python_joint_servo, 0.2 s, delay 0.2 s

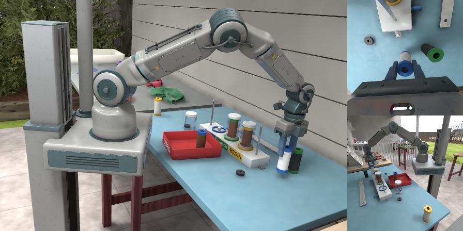R joints 13 54 29 80 -29 54 -94, 664 44 106, -1 0 -100, 89 46 -1, 38. Torso joints 545. Base. Camera 240 -913 557, 1 94 -34, 100 1 7
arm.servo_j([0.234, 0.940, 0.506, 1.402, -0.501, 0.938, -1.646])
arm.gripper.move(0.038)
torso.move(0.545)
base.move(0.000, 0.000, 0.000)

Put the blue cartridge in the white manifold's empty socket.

arm.servo_j([0.244, 0.795, 0.560, 1.381, -0.434, 1.100, -1.663])
arm.gripper.move(0.028)
